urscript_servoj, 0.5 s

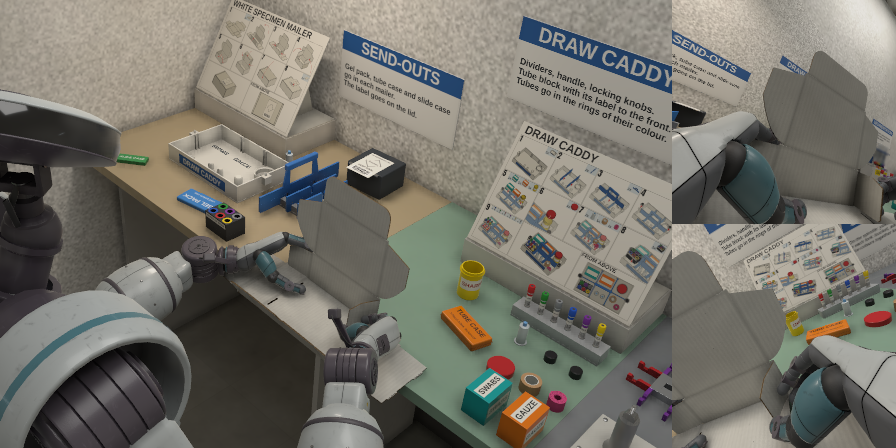R joints 36 27 -29 112 19 -45 84, 728 -33 894, 32 78 -53, 93 -38 0, 30, tips 21 33 153, 30 84 154, 6 83 154. L joints 36 20 -4 84 106 -43 -31, 786 165 885, 25 -90 -34, -85 -4 -52, 59, tips 28 -20 153, 30 -100 155, 6 -99 154. Torso joints 487. Base. Camera -224 -779 1963, 63 54 -56, 69 -72 7
servoj([0.6364, 0.4794, -0.5089, 1.9540, 0.3256, -0.7930, 1.4674]) # right
rq_move(190) # right
set_thumb([0.021, 0.033, 0.153]) # right
set_index([0.030, 0.084, 0.154]) # right
set_middle([0.006, 0.083, 0.154]) # right
servoj([0.6252, 0.3470, -0.0716, 1.4681, 1.8587, -0.7424, -0.5421]) # left
rq_move(129) # left
set_thumb([0.028, -0.020, 0.153]) # left
set_index([0.030, -0.100, 0.155]) # left
set_middle([0.006, -0.099, 0.154]) # left
set_torso([0.487])
set_base([0.000, 0.000, 0.0000])

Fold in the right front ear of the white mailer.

servoj([0.6374, 0.8130, -0.5011, 1.9325, 1.1229, -0.5851, 0.8982]) # right
rq_move(192) # right
set_index([0.030, 0.083, 0.154]) # right
servoj([0.6214, 0.3357, -0.0667, 1.4585, 1.8642, -0.7459, -0.5685]) # left
rq_move(118) # left
set_thumb([0.022, -0.014, 0.153]) # left
set_index([0.030, -0.098, 0.155]) # left
set_base([0.000, 0.000, -0.0002])
